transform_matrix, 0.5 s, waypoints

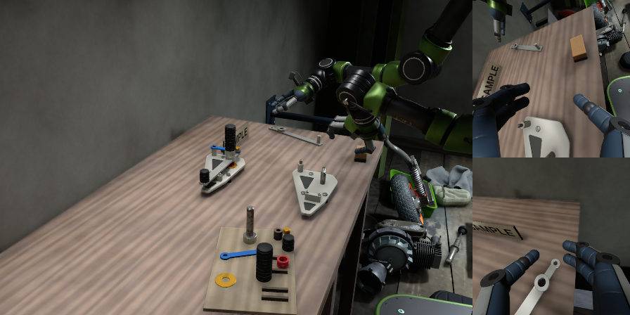R 663 -368 81, 81 12 -58, 14 -99 -1, 36, tips 0 -27 145, 12 26 146, -12 26 146. L 401 -41 108, 32 -65 -70, -85 13 -51, 66, tips 0 43 142, 12 -40 142, -12 -40 142. Base. Camera 396 1188 596, 24 -88 -41, -97 -26 0
right matrix: 0.573 0.144 0.807 0.663 0.074 -0.989 0.124 -0.368 0.817 -0.011 -0.577 0.081; gripper: 0.036; thumb: 0.000 -0.027 0.145; index: 0.012 0.026 0.146; middle: -0.012 0.026 0.146
left matrix: -0.421 -0.850 0.315 0.401 -0.752 0.133 -0.646 -0.041 0.507 -0.509 -0.695 0.108; gripper: 0.066; thumb: 0.000 0.043 0.142; index: 0.012 -0.040 0.142; middle: -0.012 -0.040 0.142
base: 0.000 0.000 0.000

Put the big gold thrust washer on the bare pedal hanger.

right matrix: 0.573 0.144 0.807 0.663 0.074 -0.990 0.124 -0.368 0.816 -0.011 -0.578 0.081; thumb: 0.000 -0.026 0.145
left matrix: -0.666 -0.515 0.539 0.446 -0.745 0.418 -0.520 0.087 0.042 -0.748 -0.662 0.114; gripper: 0.046; thumb: 0.000 0.032 0.130; index: 0.012 -0.030 0.130; middle: -0.012 -0.030 0.131
